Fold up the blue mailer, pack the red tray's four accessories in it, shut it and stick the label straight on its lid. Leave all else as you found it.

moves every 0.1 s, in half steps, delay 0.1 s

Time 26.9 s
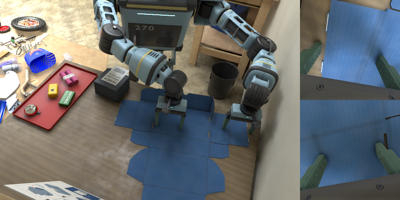C547 R528724421497598482401500517090e468658476 L599726420497600500401497517100e628675491

L486502499
L483502499
L490502497
L491500498
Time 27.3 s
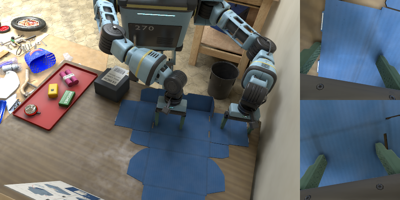C547 R528724421497598482401500517090e468658476 L598726420497600500401497517102e628675490

L491494498
L491490498
L491488498
L490484497502500504500
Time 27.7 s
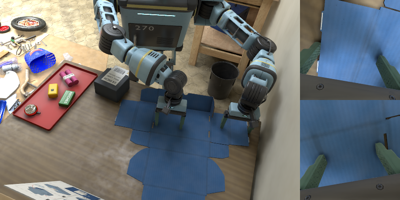C547 R528724421497598482401500517090e468658476 L597724420497600500401497517102e628675490

L488478499502500507500
L483470499503502510500
L480466500503502512500
L473464499503500512500
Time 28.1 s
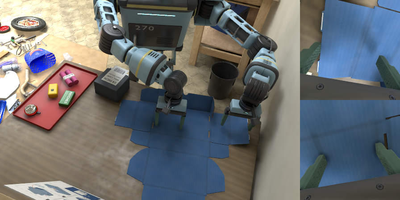C547 R528724421497598482401500517090e468658476 L596717420493600501402492517102e628673490

L469466501503500512500
L463472502
L460478502502500507500e495488496
L460482502
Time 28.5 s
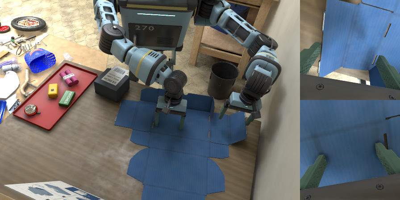C547 R528724421497598482401500517090e468658476 L589710422488599502402488517101e627670488

L470488500
L510500490499500494500
L547506475498500486500
L525508444497500488500
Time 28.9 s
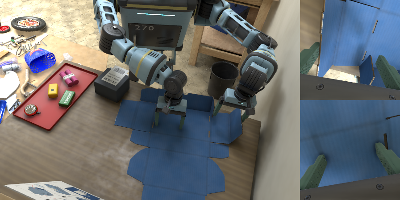C547 R528724421497598482401500517090e468658476 L591709420492600501402492517100e626669487

L482506418498500493500
L455506410
L449506416496500499500
L451520432484500501500
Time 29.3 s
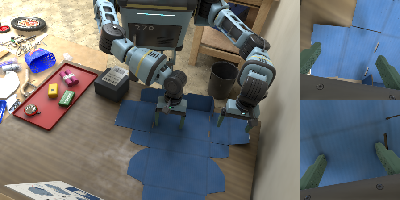C547 R528724421497598482401500517090e468658476 L584710403495600500402495517100e606665476

L458536450473500502500
L469552469472498504500
L478562483476498505500e534540518
L489560492485500503500
